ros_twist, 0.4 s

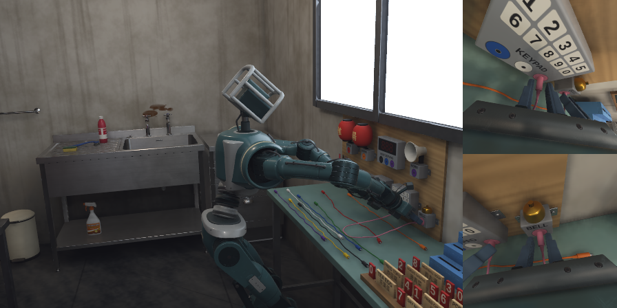R 625 -313 78, 76 0 -65, 1 -100 1, 24. L 622 -203 77, 76 -40 -51, 0 -79 61, 24. Base. Camera -356 -1703 717, 18 96 -22, 98 -19 -4

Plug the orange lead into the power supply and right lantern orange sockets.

right_twist: {linear: {x: -0.039, y: -0.001, z: 0.030}, angular: {x: 0.00, y: 0.00, z: -0.02}}
right_gripper: {position: 0.024}
left_twist: {linear: {x: -0.040, y: 0.025, z: 0.027}, angular: {x: 0.02, y: 0.00, z: 0.02}}
left_gripper: {position: 0.024}
cmd_vel: {linear: {x: 0.000, y: 0.000}, angular: {z: 0.000}}
